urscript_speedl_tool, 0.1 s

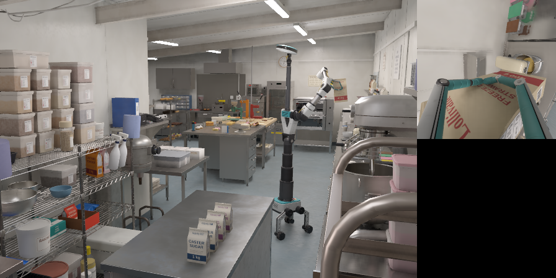R 1538 166 4565, 81 56 -17, -37 72 59, 40, tips 0 -15 194, 6 -6 192, -47 29 199. Base. Camera 1199, 0 16 99, 100 0 0

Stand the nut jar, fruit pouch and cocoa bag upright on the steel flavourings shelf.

speedl(in_tool([-0.003, 0.003, -0.004, 0.00, 0.00, 0.00]), a=5)
rq_move(218)
set_thumb([0.000, 0.000, 0.000])
set_index([0.000, 0.000, 0.000])
set_middle([0.000, 0.000, 0.000])
set_base([0.226, 0.078, -0.03])
